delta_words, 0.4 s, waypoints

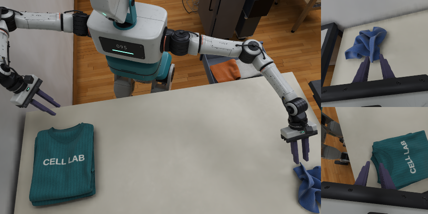R -484 880 448, 41 91 -12, -27 0 -96, 30. L 601 999 251, 27 72 -64, -96 14 -25, 32. Base. Camera 1871, -2 89 46, 100 2 0

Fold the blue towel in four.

R right 0 L right 15 down 15 away 19 tipnear 5 cw 6 tipright 5 open 4 B500500500
